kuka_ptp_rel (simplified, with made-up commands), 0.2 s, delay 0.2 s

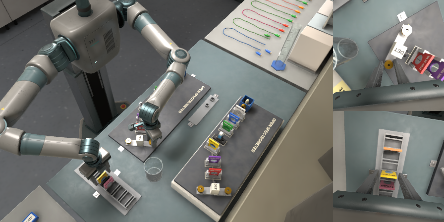R joints 109 69 -119 110 -88 77 -141, 524 -454 45, 0 -1 -100, 1 100 -1, 67. L joints 81 -8 -84 73 79 -94 149, 582 -176 27, 0 0 -100, -94 35 1, 35. Torso joints 749. Base. Camera 1043 -646 1243, -35 45 -82, 78 62 0

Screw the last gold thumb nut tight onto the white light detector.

L: PTP_REL {A1 0.41, A2 0.02, A3 -0.65, A4 -0.01, A5 0.60, A6 0.52, A7 -14.25}
L: GRIP(20.6)
